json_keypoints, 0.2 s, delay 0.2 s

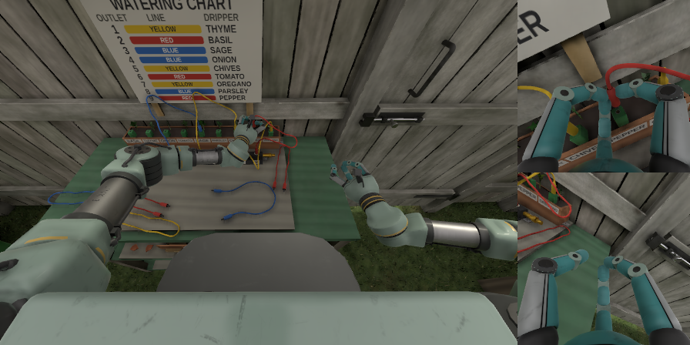R 480 -301 161, 97 10 -22, 10 -100 -1, 17, tips 0 -34 147, 8 4 147, -6 3 146. L 742 31 154, 97 -20 -14, -17 -97 17, 8, tips 0 26 131, 5 2 132, -4 0 132. Base. Head 0 53. Camera 100 -2 633, 60 0 -80, 0 -100 0
{"right": {"points": [363.1, -312.6, 187.9, 477.7, -282.4, 161.5, 481.4, -319.5, 161.2], "thumb": [0.0, -34.1, 146.6], "index": [7.9, 4.0, 147.1], "middle": [-6.2, 3.1, 145.6]}, "left": {"points": [625.9, 54.6, 171.2, 739.8, 17.3, 156.3, 744.6, 44.3, 151.6], "thumb": [0.0, 25.8, 131.1], "index": [5.4, 2.4, 131.7], "middle": [-4.0, -0.3, 132.1]}, "base": [0.0, 0.0, 0.000], "head": [-0.002, 0.921]}

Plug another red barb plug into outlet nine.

{"right": {"points": [363.2, -312.5, 187.8, 477.8, -282.8, 161.4, 481.4, -318.9, 161.2], "thumb": [0.0, -34.2, 146.0], "index": [6.7, 4.2, 146.6], "middle": [-4.9, 3.4, 145.1]}, "left": {"points": [627.5, 59.9, 152.1, 741.0, 18.1, 141.6, 747.5, 53.5, 135.1], "thumb": [0.0, 17.1, 127.1], "index": [-14.2, 8.3, 114.2], "middle": [14.5, 8.2, 114.6]}, "base": [0.0, -0.2, 0.000], "head": [0.000, 0.920]}
